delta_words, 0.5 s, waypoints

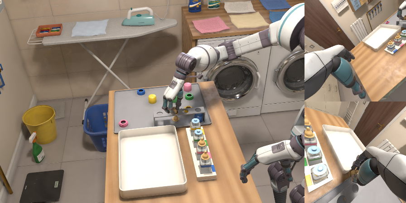R 43 1124 1416, 2 100 3, -76 4 -64, 19, tips 22 38 153, 34 76 155, 10 77 155. L 324 916 772, 0 100 -1, 99 0 -13, 119, tips 21 14 152, 30 -130 154, 6 -130 154. Base. Camera 1268, -4 60 80, 100 6 0

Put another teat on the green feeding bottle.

R right 73 up 15 near 96 ccw 2 tipright 1 close 15t500504499i500498500m500497499 L right 0 tipaway 0 B500500500
